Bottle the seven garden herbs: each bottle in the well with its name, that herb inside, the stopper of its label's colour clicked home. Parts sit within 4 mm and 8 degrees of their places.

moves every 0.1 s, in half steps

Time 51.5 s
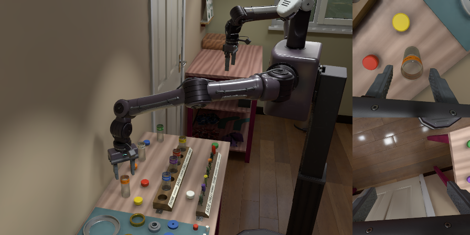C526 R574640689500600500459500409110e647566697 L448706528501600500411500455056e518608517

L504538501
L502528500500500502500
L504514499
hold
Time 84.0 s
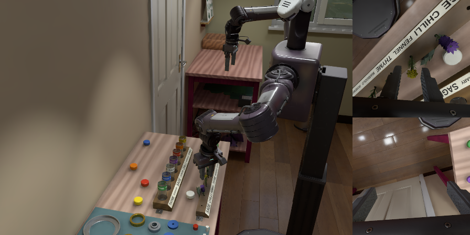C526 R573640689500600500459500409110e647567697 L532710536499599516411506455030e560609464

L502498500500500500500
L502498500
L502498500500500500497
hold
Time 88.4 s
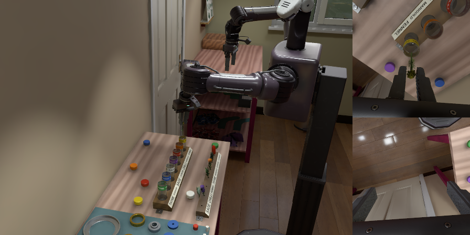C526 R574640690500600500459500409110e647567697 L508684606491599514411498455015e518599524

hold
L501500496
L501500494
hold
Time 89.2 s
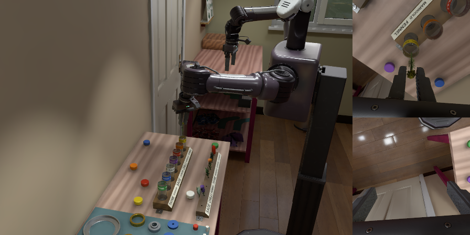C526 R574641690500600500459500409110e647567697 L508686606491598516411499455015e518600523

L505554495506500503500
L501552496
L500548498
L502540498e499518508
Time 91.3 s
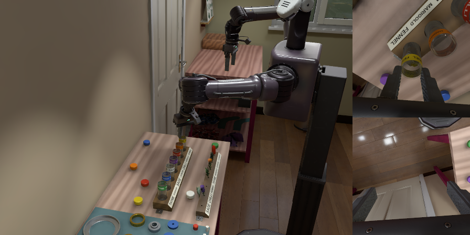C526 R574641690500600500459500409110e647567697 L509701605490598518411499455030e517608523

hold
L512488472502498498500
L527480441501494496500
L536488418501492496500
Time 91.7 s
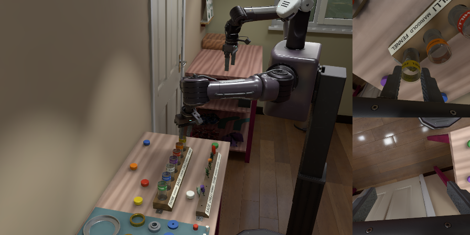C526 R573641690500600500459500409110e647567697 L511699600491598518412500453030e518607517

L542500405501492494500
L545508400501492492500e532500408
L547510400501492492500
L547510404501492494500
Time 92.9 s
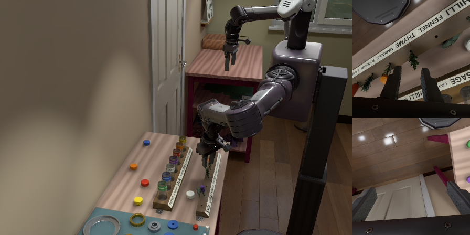C526 R574640689500600500459500409110e647566697 L535704550499598519421510440030e550609469

hold
hold
hold
hold
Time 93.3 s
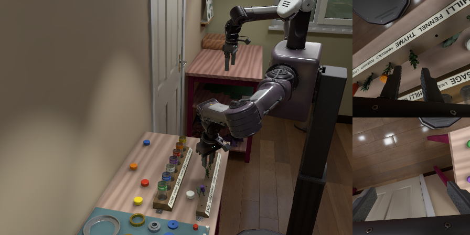C526 R573640689500600500459500409110e647567697 L534704550499598518421510440030e549609470

L502498498
hold
hold
hold
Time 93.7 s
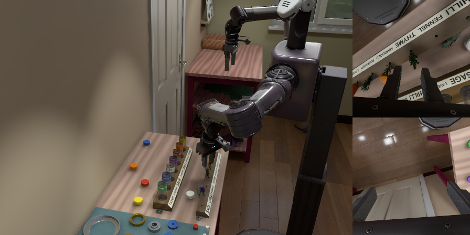C526 R573641689500600500459500409110e647567697 L534704550499598518421510440030e550609469

hold
L502514500503502494500
L500530500506502489500
L502532500
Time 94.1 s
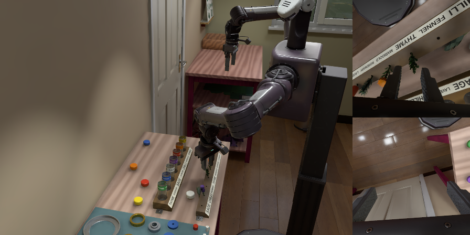C526 R574640689500600500459500409110e647567697 L534708550504598521421516441030e549610470

L506524501
L506512501
hold
hold
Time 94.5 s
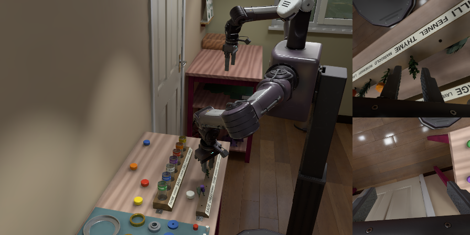C526 R573640689500600500459500409110e647567697 L535711550504598521421516441030e548611471

hold
hold
hold
L500500500
L500500502
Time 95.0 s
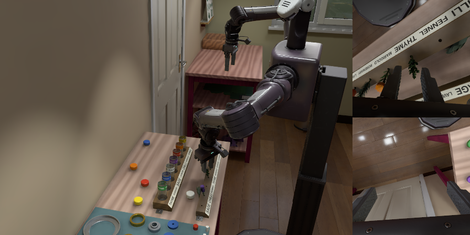C526 R573641689500600500459500409110e647567697 L534711551504598521421516441030e548611471

hold
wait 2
L502498498500500500497
hold
hold
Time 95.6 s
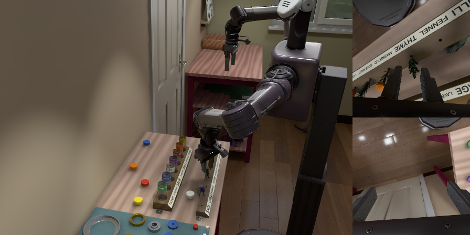C526 R573640689500600500459500409110e647567697 L534711551504598521421516441027e548611471

hold
L502500500500500500497
hold
L502498498500500500497
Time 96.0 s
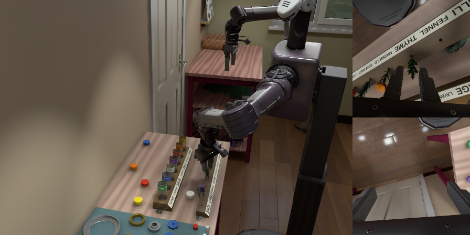C526 R573640689500600500459500409110e647567697 L534711551504598521421516441021e547611471

hold
L502498500500500500497
L502500500
hold
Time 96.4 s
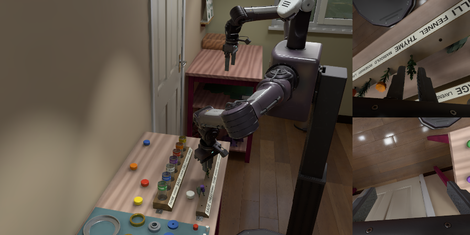C526 R573640689500600500459500409110e647567697 L534711551504598521421516441018e547611471

hold
L499482496500500500497
L493452493500500500496
L475436480499500504500
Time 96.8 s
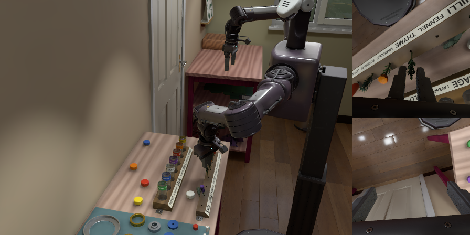C526 R573641689500600500459500409110e647567697 L533706550504598521421516441015e549610470

R504498499 L449436460497500506500
L433444448497500506500
L424454442497500506500
L420460440497500506500
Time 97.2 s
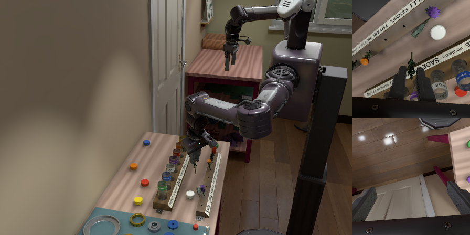C526 R574640689500600500459500409110e647567697 L517692538499598519420511441015e556608465

L418462439497500508500
L422462440495500507500
L422460440495500507500
L422462442497500508500
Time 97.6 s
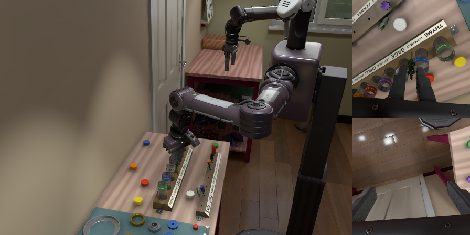C526 R573640689500600500459500409110e647567697 L499684524494598516420505441015e557607465

L424468442497498506500
L438486452497498506500
L464514470497500506500
L486526486
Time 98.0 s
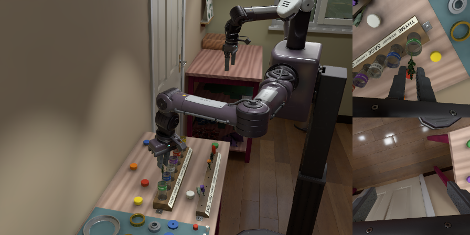C526 R573640689500600500459500409110e647567697 L487684515491599515420502440015e555607466

L497514495498500502500
hold
hold
hold
hold
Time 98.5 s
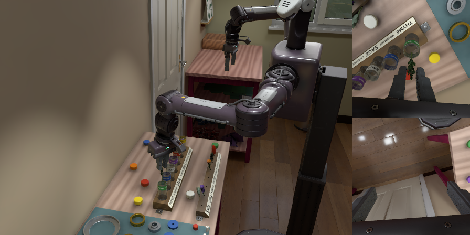C526 R573640689500600500459500409110e647567697 L486685515491599514420501440015e555607466

hold
L504498503
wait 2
L504498501
hold
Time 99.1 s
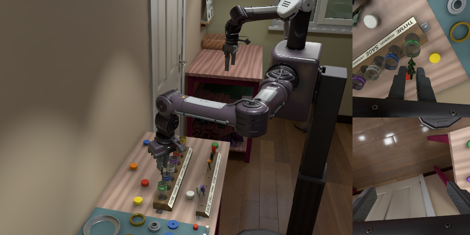C526 R573640689500600500459500409110e647567697 L487685515491599514420501440015e555607466

L504502501
L506518499503500505500
L507538497507500507500
L507550495505500505500
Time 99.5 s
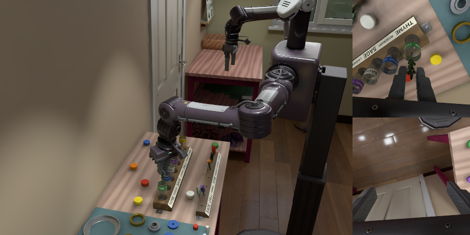C526 R573640689500600500459500409110e647567697 L487691515488598517420500440015e557607465

L504554499
L502548500
L502538502
L502520500
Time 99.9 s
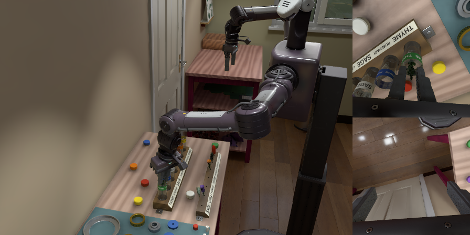C526 R573640689500600500459500409110e647567697 L487700515487598517420500440015e556608466

hold
L504498499
L504498501
L502498500500500500517
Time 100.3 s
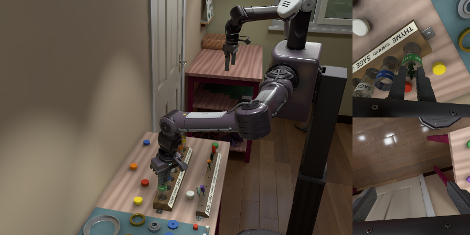C526 R574640689500600500459500409110e647567697 L487701515487598517420500440015e556608466

hold
hold
hold
L504498501
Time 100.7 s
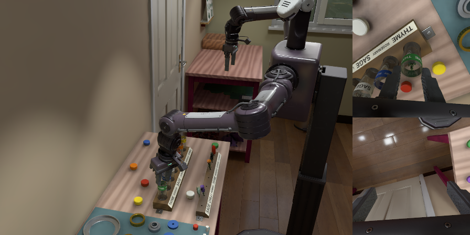C526 R573640689500600500459500409110e647567697 L487701515487598517420500440032e556608466

hold
L508498503
L526490516496500497500
L548488533493498495500
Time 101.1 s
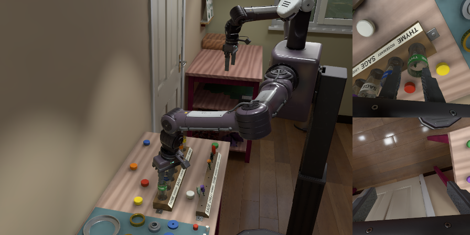C526 R573640689500600500459500409110e647567697 L491700517489598515420500440032e556608466

L568504547489498492500
L581526555485498490500
L581542555484498487500
L577552552486498488500
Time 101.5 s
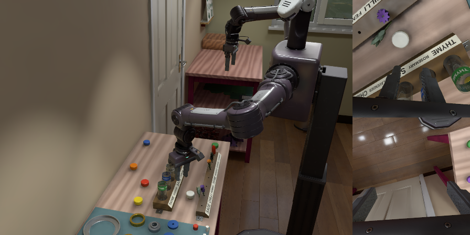C526 R574640689500600500459500409110e647567697 L508707529496600504421500439032e551610469

L572556549486498488500
L568554547486498488500e438518551
L557546537489498490500e448516549
L543534527493498495500
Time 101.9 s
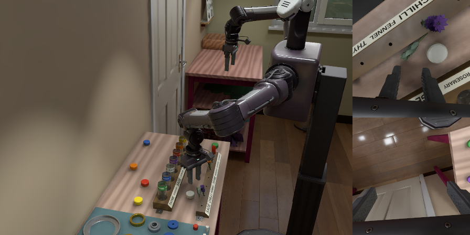C526 R573641689500600500459500409110e647567697 L521718538504600495422500437032e539614479

L525518512494500497500
hold
hold
hold
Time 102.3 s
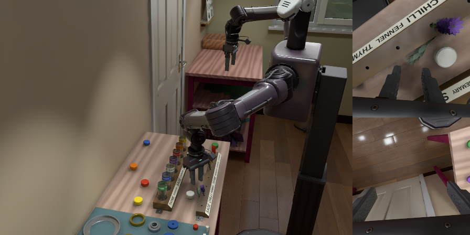C526 R574640689500600500459500409110e647567697 L523720539505600493422500438032e536615482

hold
hold
hold
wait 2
L501510496507500505500
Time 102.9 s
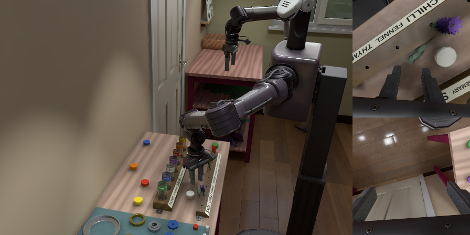C526 R573640689500600500459500409110e647567697 L523720539505600493422500438032e536615482

L501522496513500508500
L503530496509500505500
L502532498
L502526500
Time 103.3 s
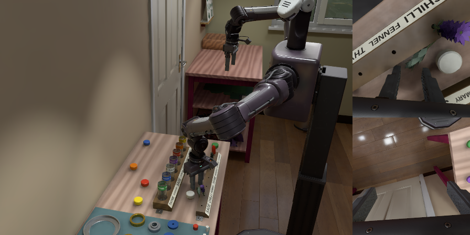C526 R574640689500600500459500409110e647567697 L522725538501600499422501438032e539616479

L500516500
L498506500502504502500
L496500497504512503500
L496500497502520502500
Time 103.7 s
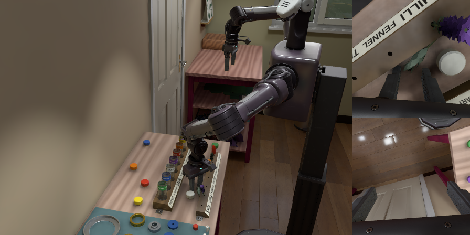C526 R573641690500600500459500409110e647567697 L522728539501600500420500440032e539617479

L494500499500524502500
L494498501500530500500
L496498501498534498500
L498498500490534497500
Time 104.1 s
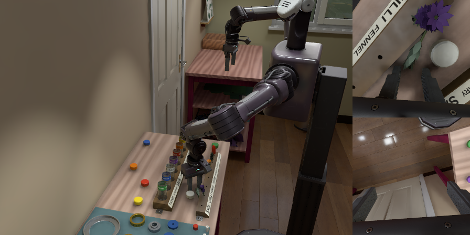C526 R573640689500600500459500409110e647567697 L520728538500600500409500457032e538617480

L500496498482530495500
L501496494475524494500e455504558
L503496492469518493500
L503496490467512493500
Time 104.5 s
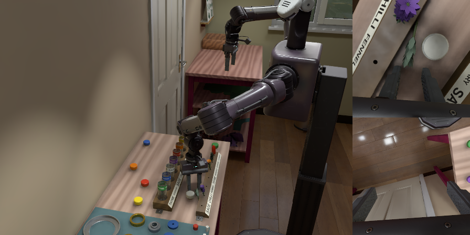C526 R573640689500600500459500409110e647566697 L520728537504598481402500479032e530618491

L505496491469508493500e458508581
L503496494480504497500
hold
L503498496498500500500
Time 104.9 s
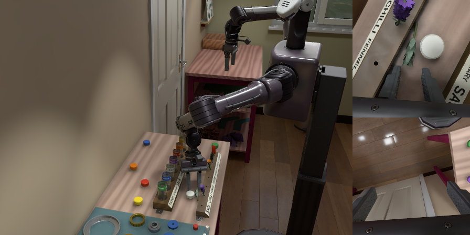C526 R573641690500600500459500409110e647567697 L520727537506594466401500483032e524619501

hold
hold
hold
L503502507504514501497
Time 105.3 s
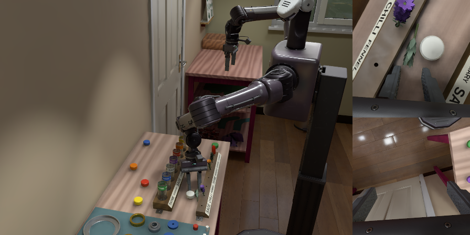C526 R574640689500600500459500409110e647567697 L520727536506594466401500483032e524619501

L506504511506526501496
L507502507504518501500
hold
L504498499500500500497
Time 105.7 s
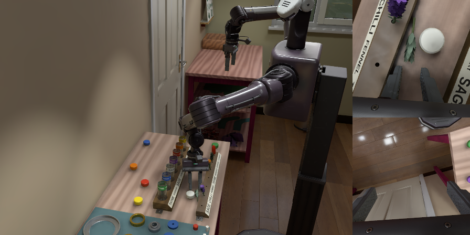C526 R574640689500600500459500409110e647567697 L521728538502595468400500495028e524619501

L504500499
L504500499500500500497
L506498499
L506498499
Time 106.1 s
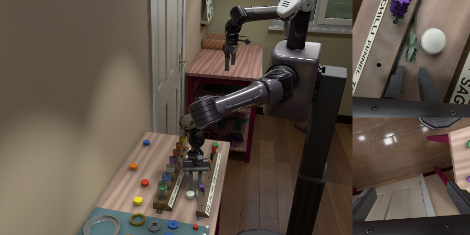C526 R573640689500600500459500409110e647567697 L522728538502595468400500495022e524619501

hold
L503500492
L504500486
L502500484
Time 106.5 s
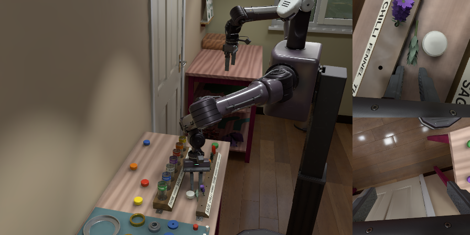C526 R574640689500600500459500409110e647567697 L522728537502595468400500495022e525619500

L500498486502498500500
L500498488
L499498490502498500500
L501500494
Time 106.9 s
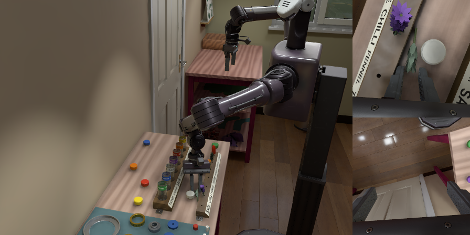C526 R574640689500600500459500409110e647567697 L522728534502595469400500494022e526618497

hold
hold
hold
L500498498500500500497
L502498498500500500496
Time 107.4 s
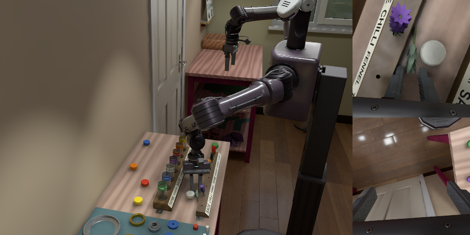C526 R573640689500600500459500409110e647567697 L522728534502595469400500494022e527618496

hold
hold
hold
hold
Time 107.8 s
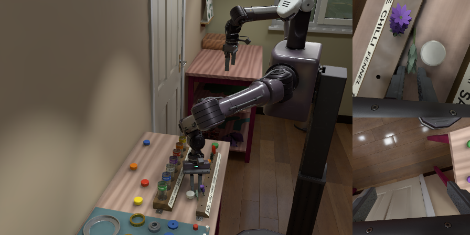C526 R574640689500600500459500409110e647567697 L522728534502595469400500494018e527618496

L500482498
L498452500502500500497e501472492
L498438502508496499496e507456479
L504444503517488496500e523460455
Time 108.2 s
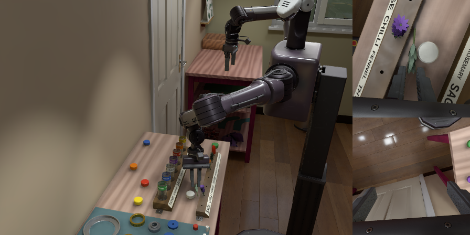C526 R573641689500600500459500409110e647567697 L521720534503596472400500492016e528613493

L505452505525484494500
L503454507529482492500
L501456506529482492500
L501456506529482494500
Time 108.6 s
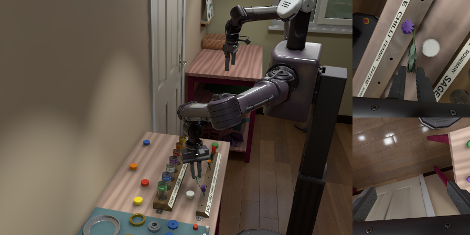C526 R574640689500600500459500409110e647567697 L522709535510599493402509480015e539609479

L499456510529484496500
L495456509531486498500
L490454511532486501500
L489454508532486501500
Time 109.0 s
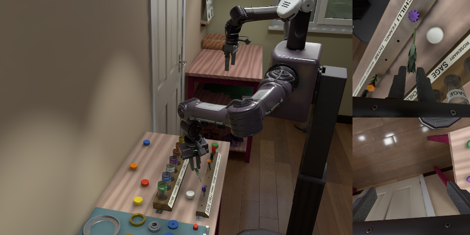C526 R573640689500600500459500409110e647567697 L521701537511598515405515473015e553608468

L484456510532486501500
L480458511532488503500
L476460513531490507500
L472460512531490509500
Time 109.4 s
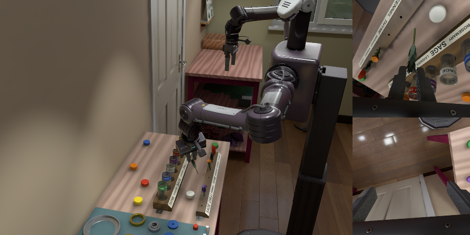C526 R574640689500600500459500409110e647567697 L516691540507592539408521468015e565609462

L470462512533490509500
L466466511533490511500
L464468511530492513500
L464466513530494515500
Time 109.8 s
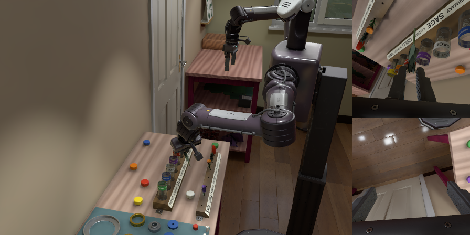C526 R574640689500600500459500409110e647567697 L507682543495578563408522466015e573610459

L462466512530494519500
L460468510530494519500
L462474511530494519500
L464482509527494522500
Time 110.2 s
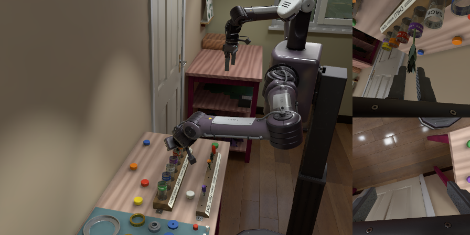C526 R573640689500600500459500409110e647567697 L498676545483560578407517467015e577611458

L473498508525494524500
L483520506525496524500
L491532503522496526500e483496504
L498534502522496526500e471490506
